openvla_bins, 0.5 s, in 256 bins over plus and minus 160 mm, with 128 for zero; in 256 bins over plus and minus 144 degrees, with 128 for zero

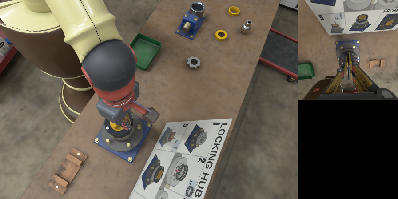R -66 63 561, -2 42 91, -49 79 -37, 4. Camera 726, 1 -40 -91

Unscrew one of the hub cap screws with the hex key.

128 129 128 128 123 117 0
